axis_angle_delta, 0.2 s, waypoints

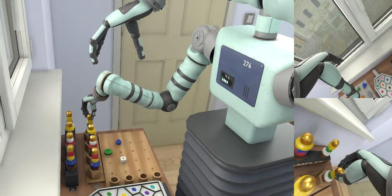R 460 -368 126, 0 0 -100, 48 -87 0, 15, tips 12 25 104, 20 52 105, 6 53 105. L 482 83 530, 0 0 -100, -100 0 0, 81, tips 13 10 103, 18 -89 104, 3 -90 105. Base. Camera 637 590 705, -36 -82 -45, -93 37 8

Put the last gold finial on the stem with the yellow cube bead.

right position: 0.0 0.1 0.0; rotation: 0.01 0.04 1.00 1.5; gripper: 1.4; thumb: 0.0 -0.1 0.0; index: 0.0 0.1 0.0; middle: 0.0 0.1 0.0
left position: 0.0 0.0 0.0; rotation: 0.13 0.92 -0.37 0.1
base: 0.1 0.0 0.0
